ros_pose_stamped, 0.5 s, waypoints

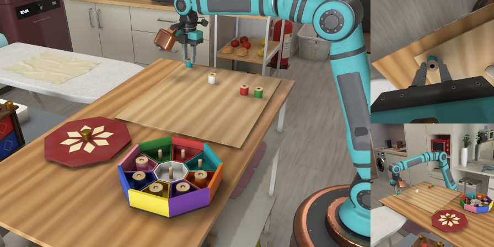R 815 -189 43, -1 0 -100, -96 27 1, 29. Base. Camera 288 1107 579, 34 -79 -52, -93 -38 -2
pose: {position: {x: 0.8152, y: -0.1890, z: 0.0433}, orientation: {x: 0.603, y: -0.798, z: -0.002, w: 0.001}}
gripper: {position: 0.0289}
base: {forward: 0.0000, left: 0.0000, turn_left: 0.000}

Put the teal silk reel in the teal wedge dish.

pose: {position: {x: 0.8112, y: -0.1804, z: 0.0940}, orientation: {x: 0.603, y: -0.798, z: -0.002, w: 0.001}}
gripper: {position: 0.0192}
base: {forward: -0.0002, left: -0.0002, turn_left: 0.000}
